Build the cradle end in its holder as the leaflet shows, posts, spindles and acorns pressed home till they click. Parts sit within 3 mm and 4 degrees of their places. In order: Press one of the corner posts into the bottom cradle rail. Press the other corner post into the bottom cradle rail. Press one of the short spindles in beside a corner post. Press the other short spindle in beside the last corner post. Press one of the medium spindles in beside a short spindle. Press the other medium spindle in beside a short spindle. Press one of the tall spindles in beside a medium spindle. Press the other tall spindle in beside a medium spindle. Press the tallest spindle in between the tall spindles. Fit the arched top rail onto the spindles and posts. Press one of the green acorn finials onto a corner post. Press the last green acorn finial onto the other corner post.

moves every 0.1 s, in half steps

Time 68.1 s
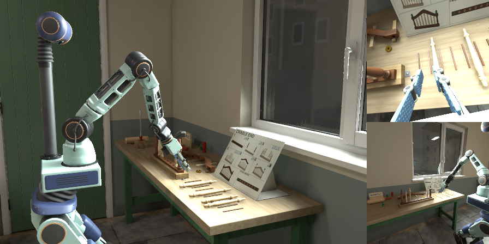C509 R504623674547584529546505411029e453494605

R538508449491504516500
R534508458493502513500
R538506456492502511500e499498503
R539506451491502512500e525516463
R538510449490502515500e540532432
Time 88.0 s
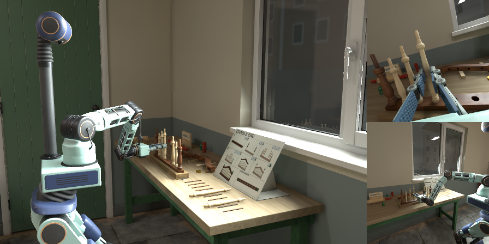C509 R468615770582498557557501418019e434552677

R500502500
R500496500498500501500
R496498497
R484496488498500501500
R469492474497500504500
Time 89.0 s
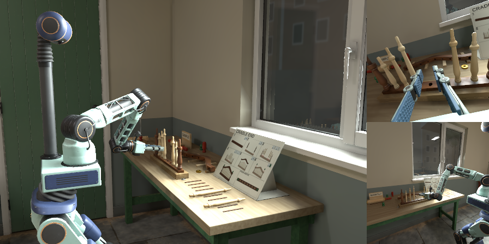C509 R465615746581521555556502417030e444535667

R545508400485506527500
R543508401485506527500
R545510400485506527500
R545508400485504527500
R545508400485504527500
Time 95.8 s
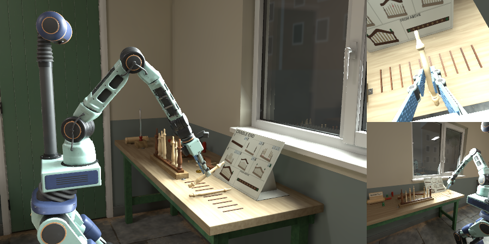C509 R525618640545587518538500407016e447489595

R486492519502500492500e474482549
R476496522502500492500e491492505
R471492530504500491500e503502460
R475484537507500487500e507506450
R474482540507500484500e506508462
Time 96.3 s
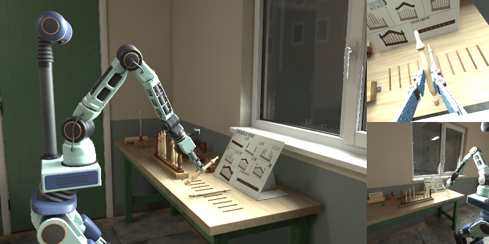C509 R519615647553582521538499407016e445487595

R467480548508500482500e511510471
R454476562510500476500e516514484
R443470575511500471500e523518504
R436468583515500469500e529522527
R438468582515498469500
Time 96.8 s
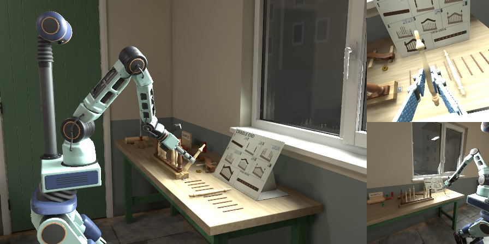C509 R506607665571565528537500407016e449491594

R438468582512500468500
R437470580512500468500
R437472580512500468500
R436472583512500468500
R442474585511500471500
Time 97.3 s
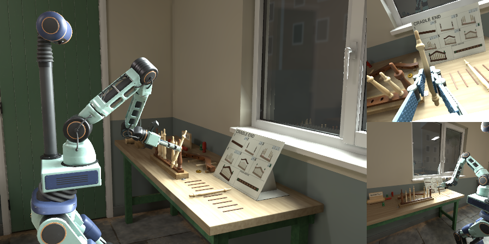C509 R489598687586537535538501407016e457502618

R445480587510498472500
R448488593509496475500e481552615
R452494595509494479500e471548605
R456498598508492482500
R459502600507490484500
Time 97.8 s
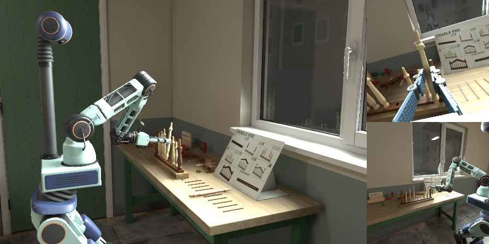C509 R475595713590515541541500409016e453516647

R462504601507490487500
R467506601507490487500
R478514597505490488500
R495528590504490491500
R523542570503494494500
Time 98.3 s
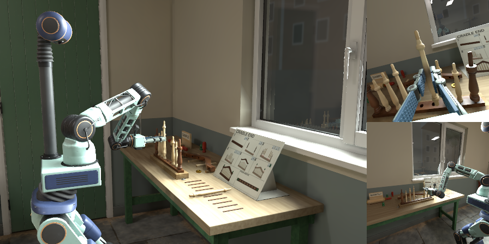C509 R468598740588501548548500412016e445530664

R540548548501496497500
R542544531
R532530517
R517514506
hold
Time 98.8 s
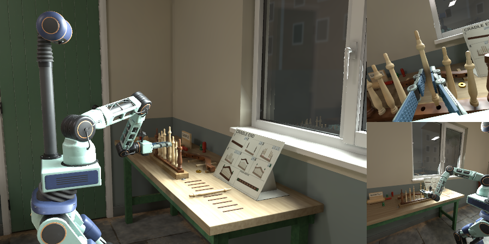C509 R476608748587500549549500413016e445540667

hold
R502500499
hold
hold
R502506499502500499500
R502512499
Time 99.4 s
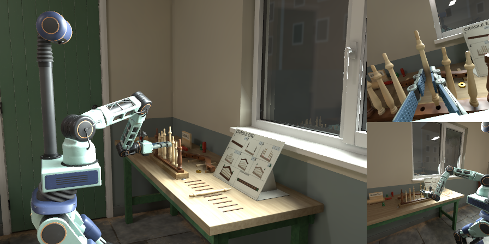C509 R477608748587500549549500413016e446540667

R500512500502500499500
R500510500
R500510500
R500512500
R500516500
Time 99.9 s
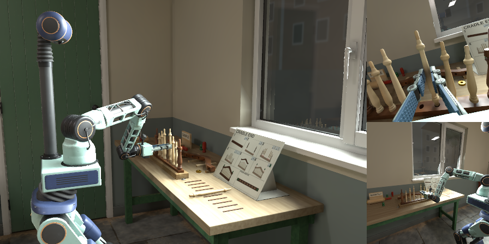C509 R477611748587499549549501413016e446543668

R500522500
R500524500
R498526501
R500526500
R498532501
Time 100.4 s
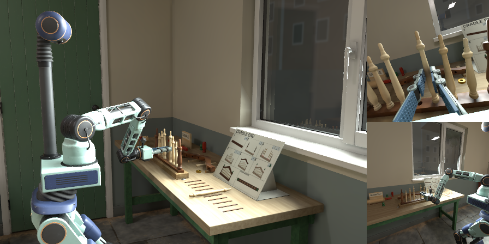C509 R477615748587496549549501413016e445548669

R500532500
hold
hold
R500516500
R500504500495500507513
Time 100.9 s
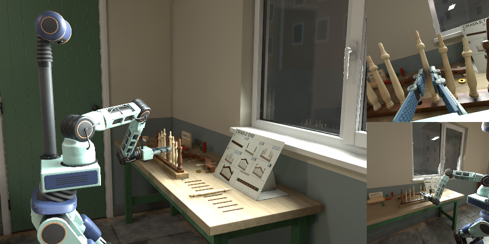C509 R477615748587496549549501413016e445548669

R500502500
hold
R500496500
R497498499
R484496491499500503500
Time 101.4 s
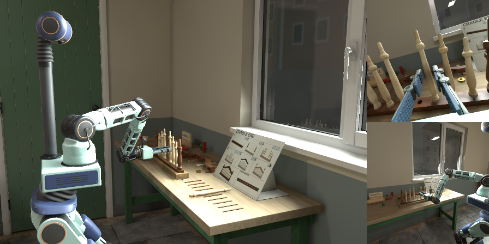C509 R477615748587499549549501413030e445547669

R467494477497500506500e496474497
R460492453493500513500
R466494434488502520500
R496500422485504527500
R523506418485504531500
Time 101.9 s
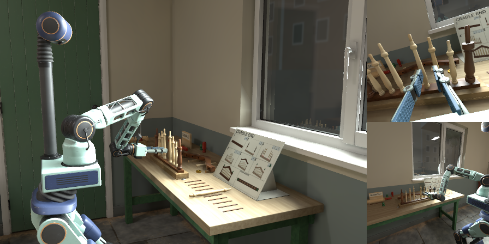C509 R469614734586516548548501412030e449535662

R537510418484504534500
R538510415483502535500
R539510417483502535500
R540512419484504534500
R544512419484504534500
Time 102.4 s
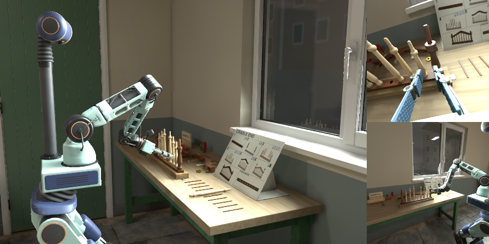C509 R480617711577549541546503411030e461517636

R546512418483502535500
R551514419483502535500
R556516419482504533500
R561516420482504533500
R566518420484502534500
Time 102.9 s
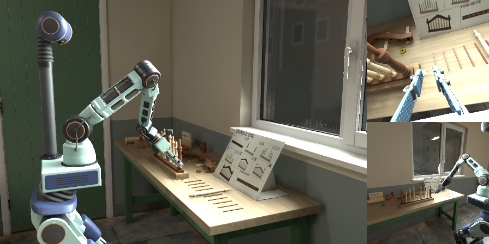C509 R494621689558577528542502409030e460503610

R567518422484502534500
R569516423483502532500e495488462
R570514427485502531500e518516454
R570518425485502531500e538544440
R569520426483502532500
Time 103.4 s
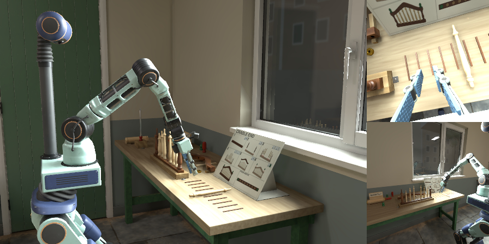C509 R513626668532593515539502408030e462504596

R568520424484502534500
R566518425485500531500
R563518428486500528500
R550514442488500523500
R537510459491500516500
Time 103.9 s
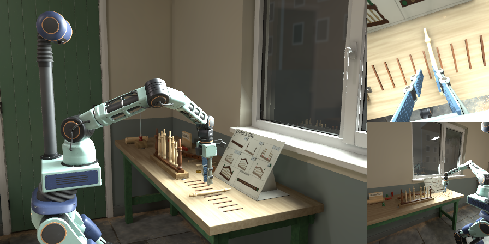C509 R530630648504600503538501407030e473524588

R519504480493502508500
R506502494
R500500500499500498500
hold
R502500499
